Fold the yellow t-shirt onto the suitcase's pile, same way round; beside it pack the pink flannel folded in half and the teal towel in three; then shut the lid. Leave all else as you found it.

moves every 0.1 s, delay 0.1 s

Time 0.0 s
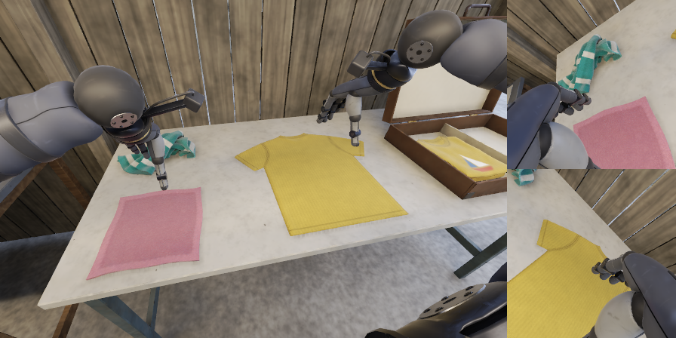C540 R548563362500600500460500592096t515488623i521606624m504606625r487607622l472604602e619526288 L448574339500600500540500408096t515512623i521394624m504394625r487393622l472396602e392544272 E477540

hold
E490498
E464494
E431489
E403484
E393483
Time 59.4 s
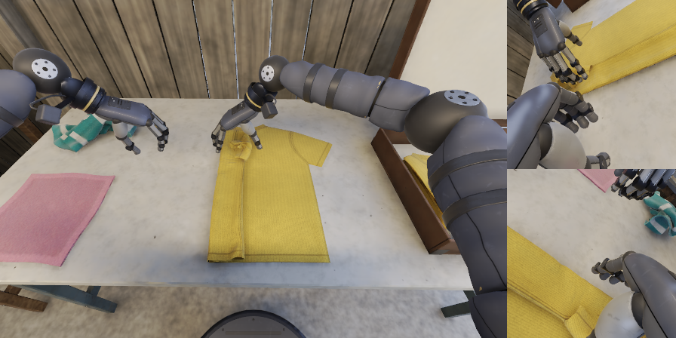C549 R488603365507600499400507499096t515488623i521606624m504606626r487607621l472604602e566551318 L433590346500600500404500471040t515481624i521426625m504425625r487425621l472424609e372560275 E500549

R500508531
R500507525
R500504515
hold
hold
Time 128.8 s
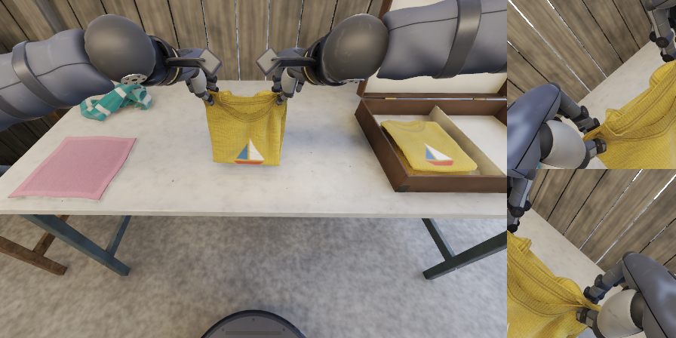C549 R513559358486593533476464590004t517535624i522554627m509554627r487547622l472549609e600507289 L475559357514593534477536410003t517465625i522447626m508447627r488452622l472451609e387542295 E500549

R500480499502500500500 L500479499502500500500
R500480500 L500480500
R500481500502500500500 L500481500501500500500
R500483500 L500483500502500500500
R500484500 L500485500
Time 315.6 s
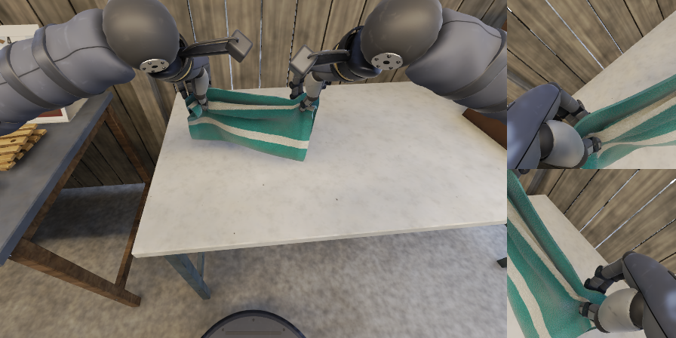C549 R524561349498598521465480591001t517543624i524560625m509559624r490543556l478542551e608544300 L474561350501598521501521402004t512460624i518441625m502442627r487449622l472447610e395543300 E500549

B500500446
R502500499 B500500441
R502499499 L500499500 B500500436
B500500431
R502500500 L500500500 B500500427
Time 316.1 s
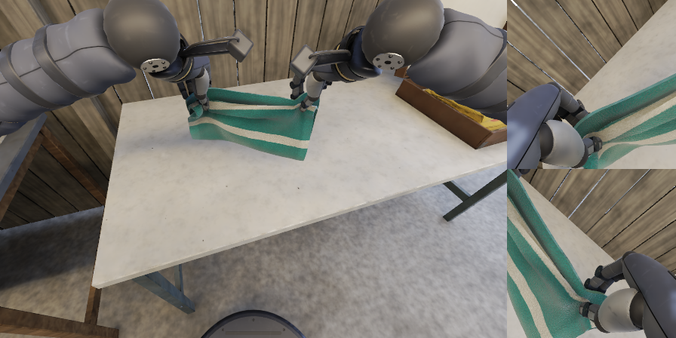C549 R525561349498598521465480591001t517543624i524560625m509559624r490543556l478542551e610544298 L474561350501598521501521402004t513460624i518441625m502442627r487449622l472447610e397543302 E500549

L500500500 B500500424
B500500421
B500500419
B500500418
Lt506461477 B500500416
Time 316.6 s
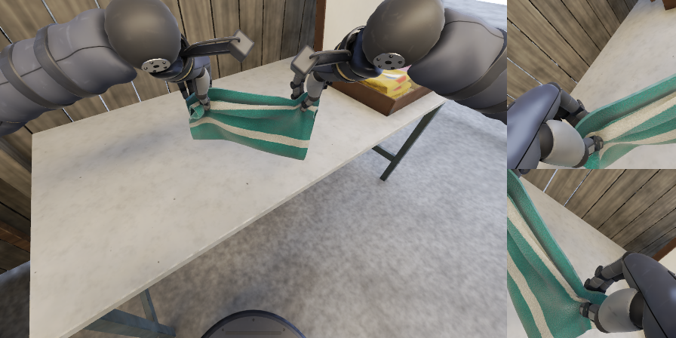C549 R525561349498598521465480591001t516543624i524559625m509559624r490543556l478542551e610544297 L474561350501598521501521402003t515460624i517441626m502442627r487449622l472447610e397543302 E500549

Ll500501500 B500500415
B500500416
B500500417
B500500417
B500500419
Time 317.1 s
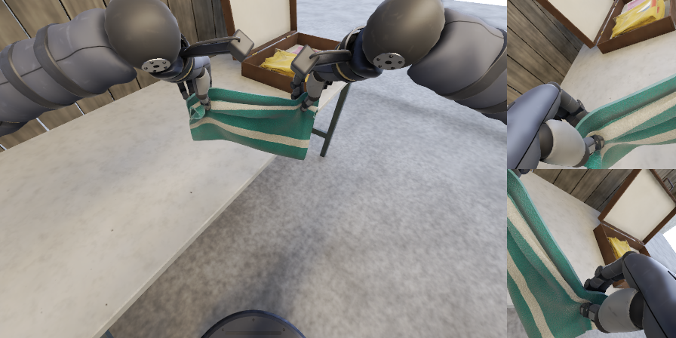C549 R525561349498598521465480591001t515543624i524559625m509560624r490543556l478542551e610544297 L474561350501598521501521402003t517459624i517440626m502443626r487449622l472447610e397543302 E500549

B500500422
B500500425
B500500428
B500500432
B500500437
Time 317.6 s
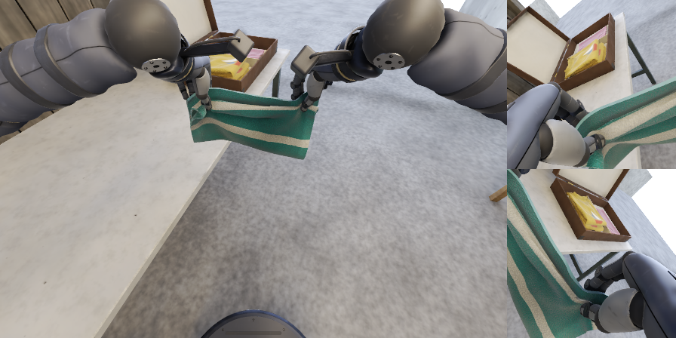C549 R525561349498598521465480591001t515543624i524559625m509560624r490543556l478542551e608544300 L474561350501598521501521402002t518459624i517440626m502444626r487449622l472447610e395543300 E500549

Lt503462477 B500500442
B500500447
Li503525489 B500500452
L498500500 B500500458
R500500500 Lm502513493 B500500464
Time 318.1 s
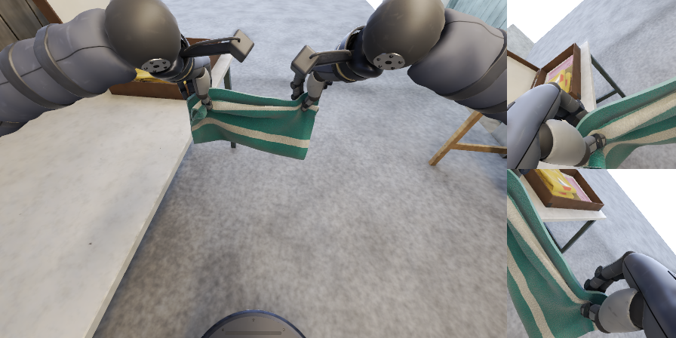C549 R525561349498598521465479591001t514543624i524559625m509560624r490543556l478542551e608544299 L474561350501598521501521402002t520459624i518440626m503444626r487449622l472447610e395543301 E500549

B500500471
R499500500 B500500478
B500500485
R499500500 L497500499 B500500492
B501500498
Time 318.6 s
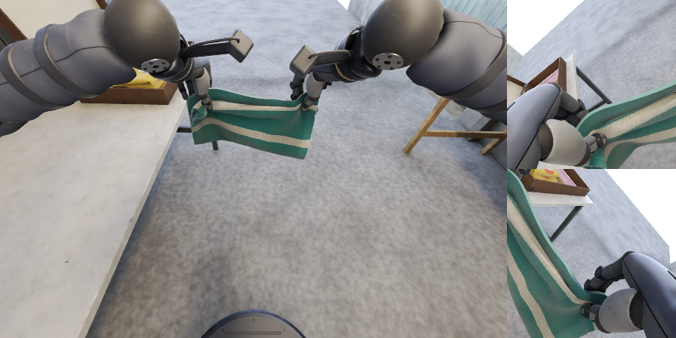C549 R524561349498598521465480591001t514543624i524558625m509560624r490543556l478542551e609544298 L473561350501598521501521402002t521459624i519440626m503445626r487449622l472447610e396543302 E500549

B504500500
B509500500
R501500501 L500500502 B514500500
B519500500
B524500500
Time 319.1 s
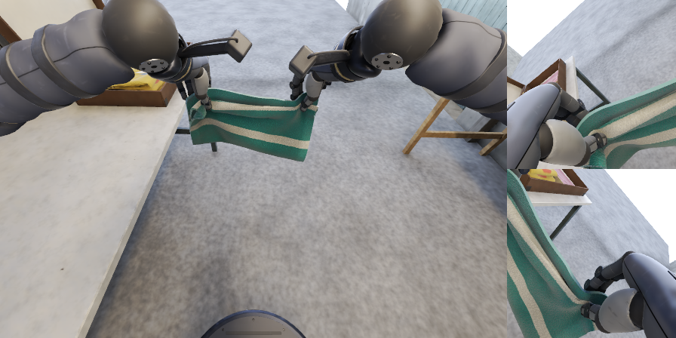C549 R524561349498598521465479591001t514543624i524558625m509560624r490543556l478542551e609544298 L473561350501598521501521402002t521459624i519440626m503445626r487449622l472447610e396543302 E500549

B529500501
B534500501
B538500500
B542500500
B547500500
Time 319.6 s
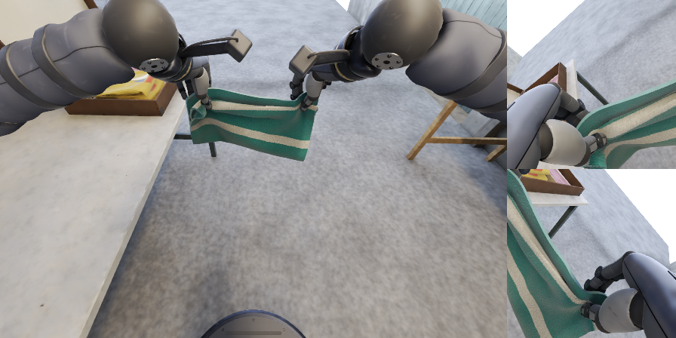C549 R524561349498598521465479591001t514543624i524558625m509560624r490543556l478542551e609544296 L473561350501598521501521402002t521459624i519440626m503445626r487449622l472447610e396543300 E500549

B551500500
B554500500
B557500500
B560500500
B563500500
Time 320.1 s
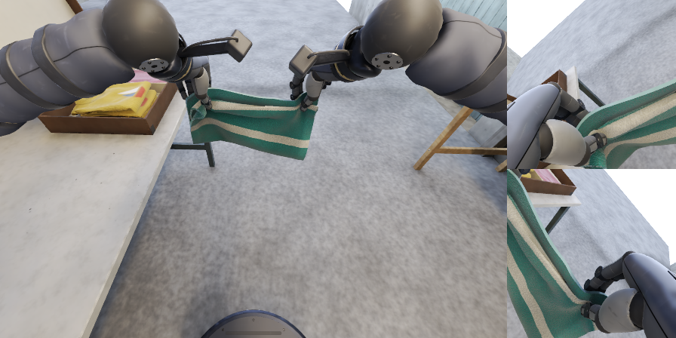C549 R524561349498598521465480591001t514543624i524558625m509560624r490543556l478542551e609544295 L473561350501598521501521402002t521459624i519440626m503445626r487449622l472447610e396543299 E500549

B566500500
B568500500
B570500500
B572500500
B573500500
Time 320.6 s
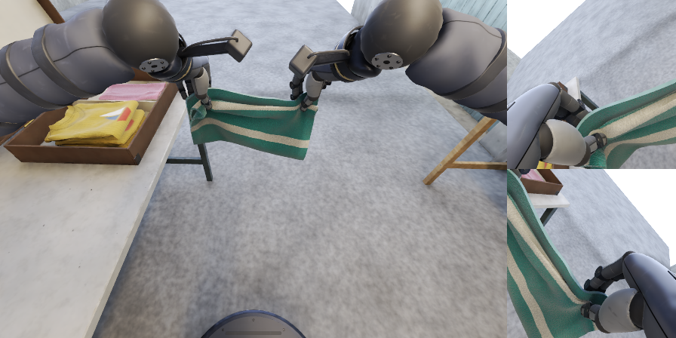C549 R524561349498598521465480591001t514543624i524558625m509560624r490543556l478542551e609544294 L473561350501598521501521402002t521459624i519440626m503445626r487449622l472447610e396543298 E500549

B574500500
B574500500
B574500499
B574500499
B574500500
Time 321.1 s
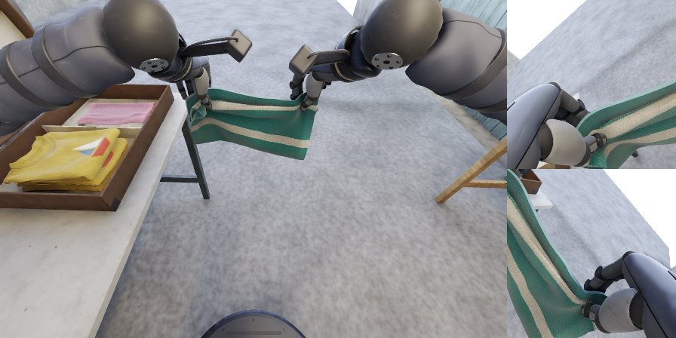C549 R524561349498598521465480591001t514543624i524558625m509560624r490543556l478542551e609544298 L473561350501598521501521402002t521459624i519440626m503445626r487449622l472447610e396543302 E500549

B573500500
B572500500
B571500500
B569500500
B566500500
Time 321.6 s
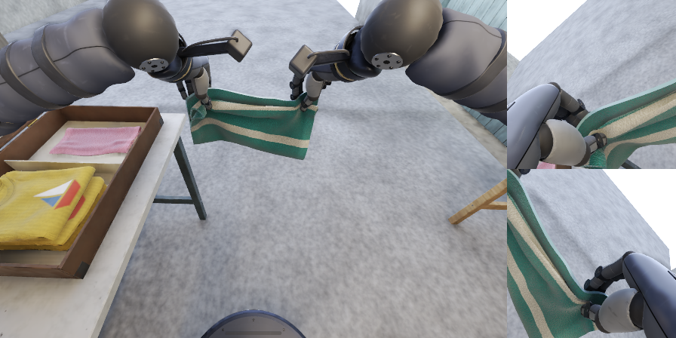C549 R524561349498598521465480591001t514543624i524558625m509560624r490543556l478542551e609544298 L473561350501598521501521402002t521459624i519440626m503445626r487449622l472447610e396543302 E500549

B563500500
B561500500
B558500500
B555500500
B551500500
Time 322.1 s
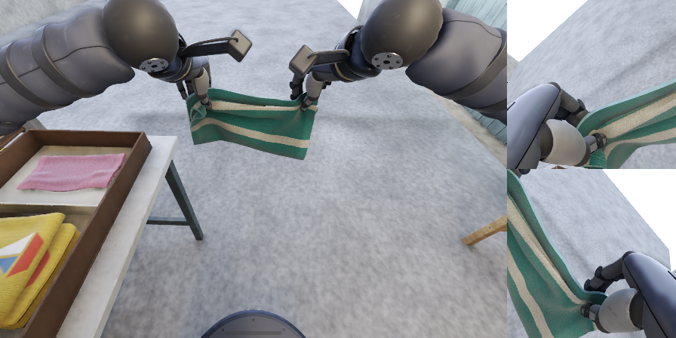C549 R524561349498598521465480591001t514543624i524558625m509560624r490543556l478542551e609544298 L473561350501598521501521402002t521459624i519440626m503445626r487449622l472447610e396543302 E500549

B547500500
B543500500
B539500500
B534500500
B530500500
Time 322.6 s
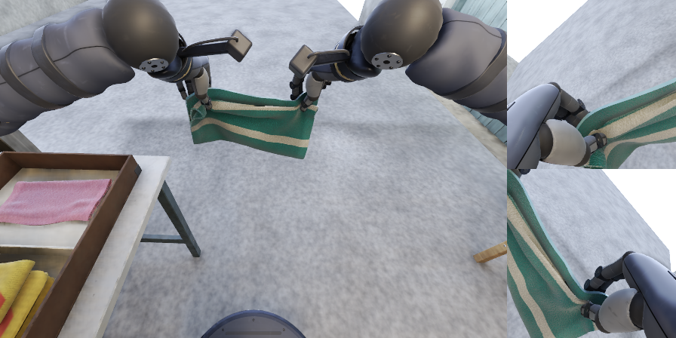C549 R524561349498598521465480592001t514543624i524558625m509560624r490543556l478542551e609544297 L473561350501598521501521402002t521459624i519440626m503445626r487449622l472447610e396543302 E500549

B525500500
B520500500
B515500500
B510500500
B505500500
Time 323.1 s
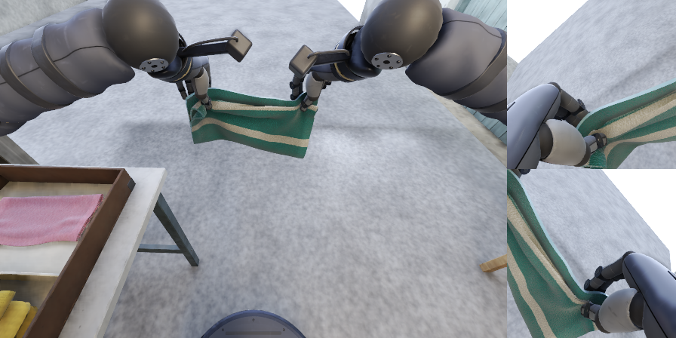C549 R524561349498598521465480591001t514543624i524558625m509560624r490543556l478542551e609544298 L473561350501598521501521402002t521459624i519440626m503445626r487449622l472447610e396543302 E500549

B502500503
B500500513
B500500526
R499500500 L497500500 B500500539
R498500500 B500500550
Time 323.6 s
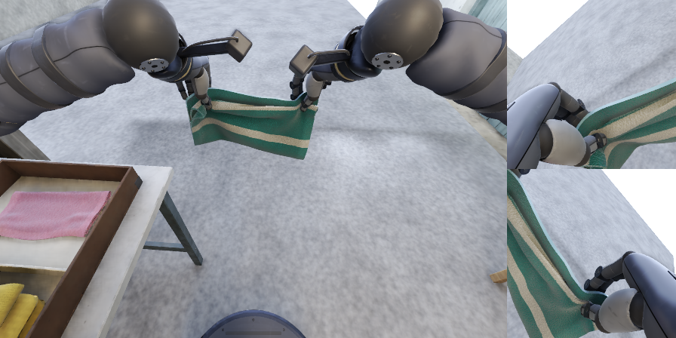C549 R524561349498598521465480591001t514543624i524558625m509560624r490543556l478542551e611544296 L473561350501598521501521402002t520459624i519440626m503445626r487449622l472447610e398543304 E500549

B500500559
L498500499 B500500566
R500499500 B500500571
R499500500 B500500575
R499500500 B500500576
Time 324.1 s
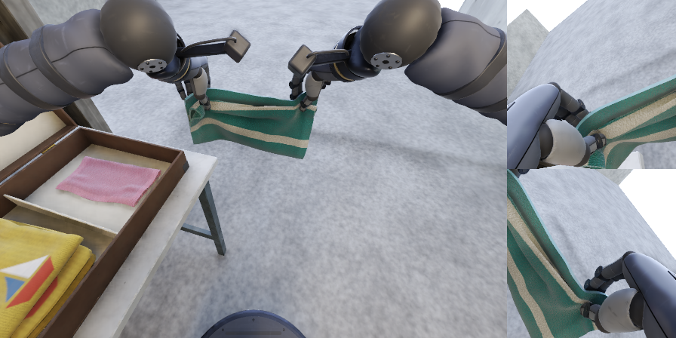C549 R524561349498598521465480592001t515543624i524559625m509560624r490543556l478542551e611544295 L473561350501598521501521402002t519459624i519440626m503444626r487449622l472447610e398543305 E500549

B500500574
B500500571
B500500565
B500500557
B500500547
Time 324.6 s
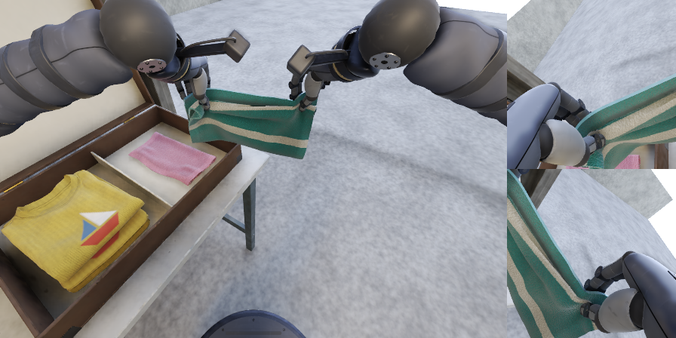C549 R524561349498598521465480592001t515543624i524559625m509560624r490543556l478542551e610544296 L473561350502598521501521402002t518459624i519440626m502444626r487449622l472447610e398544304 E500549

R502499499 B500500537
L501499500 B500500525
R502500500 L502499500 B500500512
R503500500
hold
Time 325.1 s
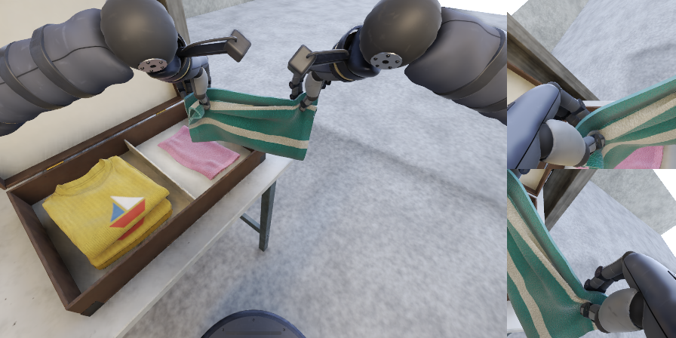C549 R525561349498598521465480592001t515543624i524559625m509560624r490543556l478542551e609544298 L473561350501598521501521402002t518459624i519440626m502444626r487449622l472447610e396543302 E500549

hold
L499500500
hold
hold
hold
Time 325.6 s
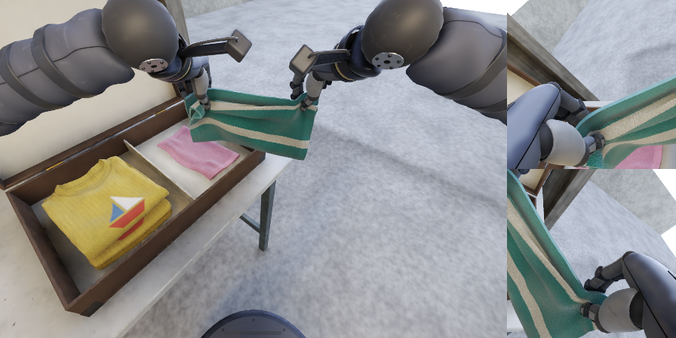C549 R525561349498598521465480592001t515543624i524559625m509560624r490543556l478542551e609544298 L473561350501598521501521402002t518459624i519440626m502444626r487449622l472447610e396543302 E500549

L500500500 E511492
E530478
E547465
E546466
hold
hold
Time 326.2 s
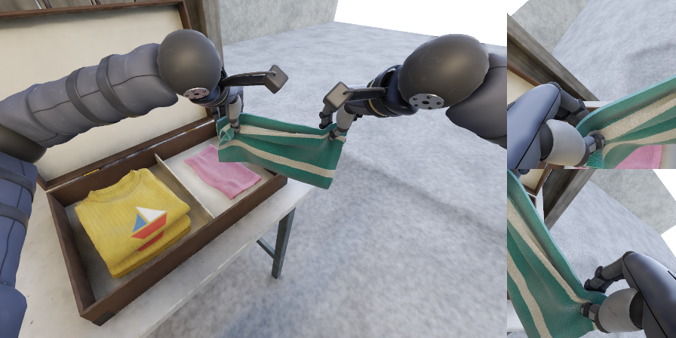C541 R545564341502598521482480596001t515543624i524559625m509560624r490543556l478542551e619547276 L494564352505598521484521404002t518459624i519440626m502444626r487449622l472447610e410546317 E510541

hold
hold
hold
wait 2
R497498503500502500500 L497499506500502500500
R493496506500503500500 L494500513500504500500
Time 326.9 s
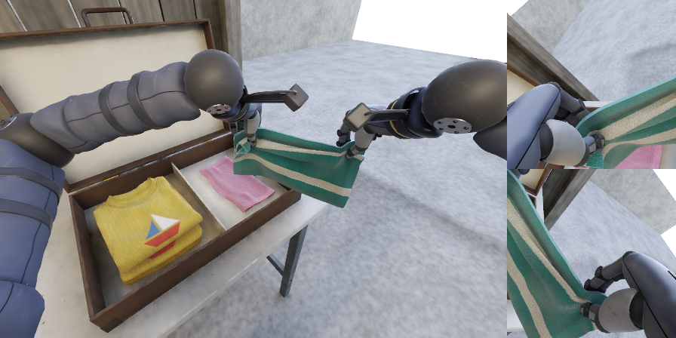C540 R548564340502598521485480597001t515543624i524559625m509560624r490543556l478542551e620547273 L498564352506598520480521404002t518459624i519440626m502444626r487449622l472447610e412547320 E512540

R490495508500504500500 L492500519500505500500
R488495510500506499500 L491500522500506500500
R487494512500507499500 L491500526500507500500
R485494513500507500500 L490501528500509500500
R483494514500507500500 L489502531500510500500
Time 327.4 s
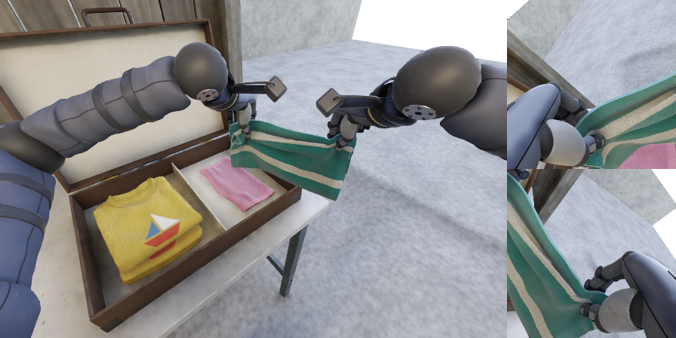C540 R542561345505598520495480598001t515543624i524559625m509560624r490543556l478542551e611543282 L494564363507598519470521407002t518459624i519440626m502444626r487449622l472447610e407550317 E512540

R481494515500508499500 L489502533501510499500
R480495517500509499500 L489504535501510499500
R479496518500509500500 L489505536500510500500
R479497518500509500500e483496511 L490506536500511500500e500503500
R479499518500509500500e468491516 L491507535501511500500
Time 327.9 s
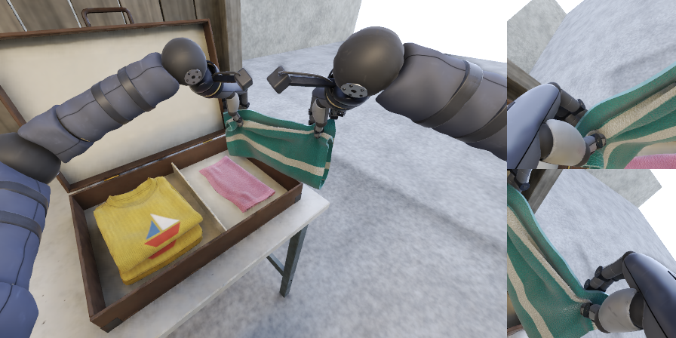C540 R530559355508598519512480597001t515543624i524559625m509560624r490543556l478542551e596538292 L488567383512598516451520415002t519459624i519440626m502444626r487449622l472447610e405553316 E512540

R479500518500510499500e467491515 L490507534501511500500
R478502517500509499500 L490507533500510500500
R480505516500508500500 L491507531501509499500
R482506516501508500500 L493506528501509499500
R485506514501507500500 L494506525501508500500
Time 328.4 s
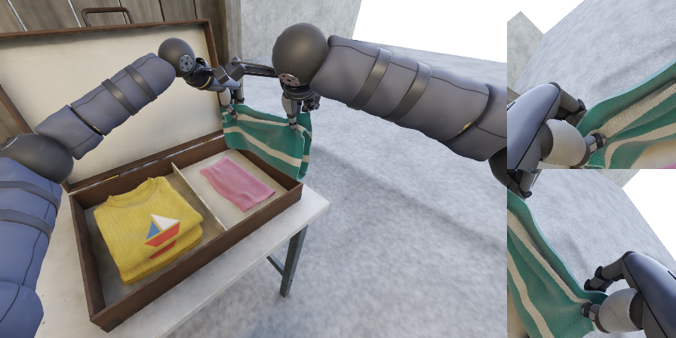C540 R519561364512598517528480594002t514543624i524559625m509560624r490543556l478542551e578536299 L483571399515598514436521426001t520459624i519440626m503445626r487449622l472447610e411556319 E512540

R486505512500506500500 L495505522501507500500
R488505510500504500500 L496504518500505500500
R490504508500503500500 L496503514500504501500
R495502504500502500500 L498501508
L499500502501501500500
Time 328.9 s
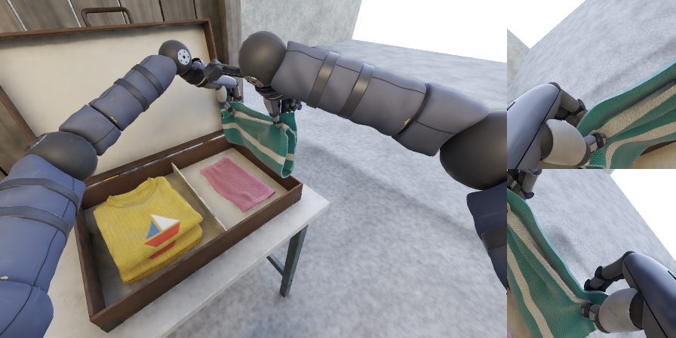C540 R513563369514598516535480591001t514543624i524559625m509560624r490543556l478542551e568537302 L481573408516598513429520433001t521459624i519440626m503445626r487449622l472447610e418556322 E512540

hold
hold
hold
hold
L500500500
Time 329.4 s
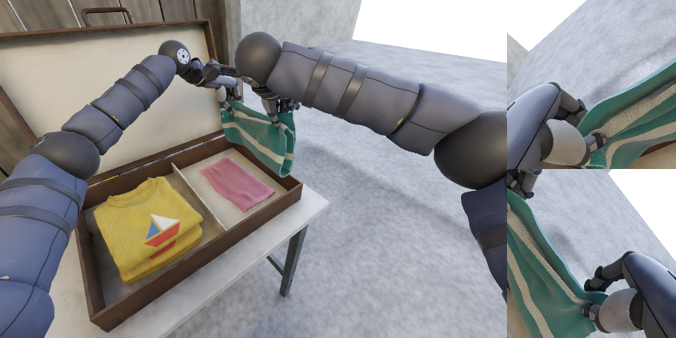C540 R513563369514598516536480591001t514543624i524559625m509560624r490543556l478542551e568537302 L481573408516598513429521433001t521458624i519440626m503445626r487449622l472447610e418556322 E512540

hold
hold
hold
hold
hold
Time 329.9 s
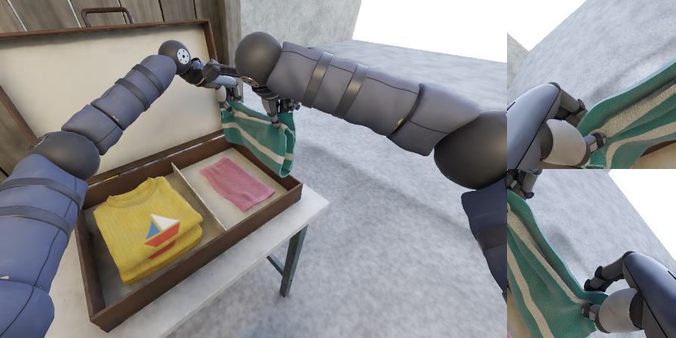C540 R513563369514598516536480591001t514543624i524559625m509560624r490543556l478542551e568537302 L481573408516598513429521433001t521458624i519440626m503445626r487449622l472447610e418556322 E512540

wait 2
R500505499 L497503498
R499510498 L494506497
R499513498 L492508496
R500514499 L493509496
R501516499 L495510497
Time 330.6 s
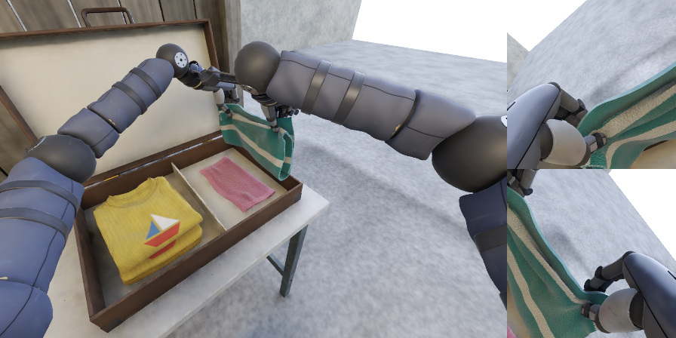C540 R513568369514598516535480591001t514543624i524559625m509560624r490543556l478542551e569540302 L479576407516598513429521433001t521458624i519440626m503445626r487449622l472447610e414558321 E512540

R500517499e502506501 L497511498
R500518499 L498514499
R501519499 L499515500
R501520500 L500516500
R501519500 L500517500
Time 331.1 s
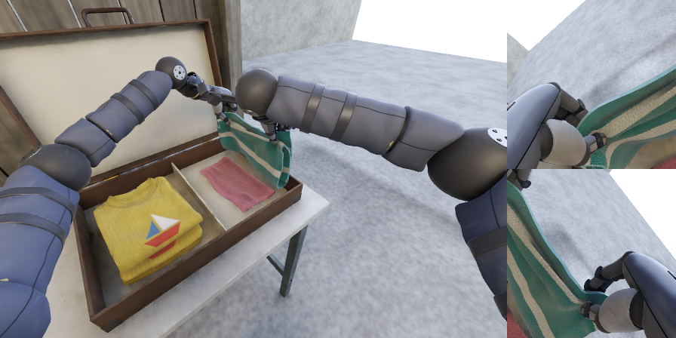C540 R513578369514598516535480591001t514543624i524559625m509560624r490543556l478542551e570545303 L478583406516598513429521433001t521458624i519440626m503445626r487449622l472447610e412562320 E512540

R500519499 L500516500
R498518497499500500500 L499515499
R494516494499500501500 L496515497499500501500
R489515491499500501500 L493514495
R486515488499500501500e492506502 L490513492499500501500
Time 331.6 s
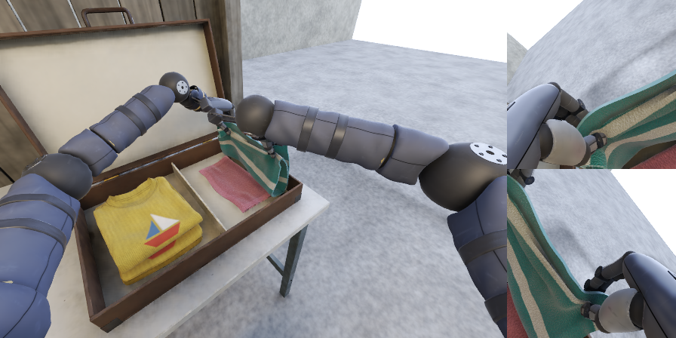C540 R510587366513598515535482592001t514543624i524559625m509560624r490543556l478542551e569550304 L476592405515598512429520433001t521459624i519440626m503445626r487449622l472447610e410566318 E512540

R484514487498500502500e491506502 L488512491499500502500
R485513487e491506502 L488512491498500502500
R487514488499500501500e494508501 L489512491
R487514488498500501500e493508501 L490511491499500501500
R487513489498500502500e492507501 L489512492498500502500
